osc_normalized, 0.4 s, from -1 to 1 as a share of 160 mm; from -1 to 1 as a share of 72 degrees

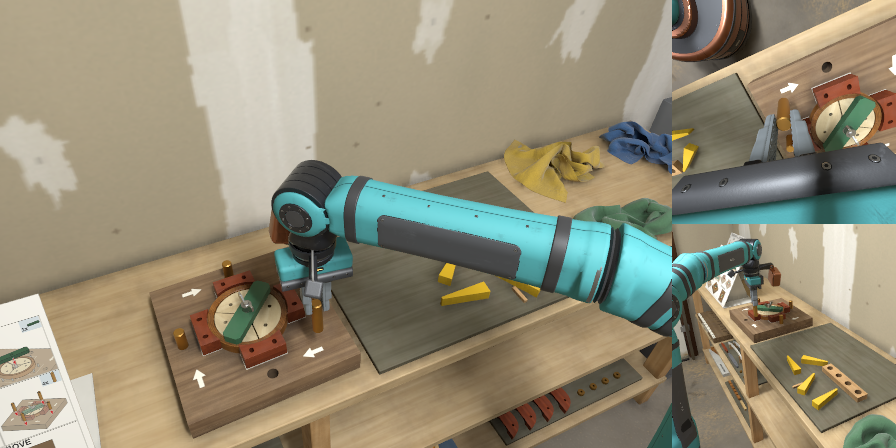R 360 510 1025, 1 -1 -100, -16 99 -1, 18. Camera -212 538 1710, 74 -8 -67, -11 -99 -1

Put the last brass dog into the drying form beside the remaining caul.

[-0.187, 0.334, -0.116, 0.000, 0.000, 0.000, 1.00]
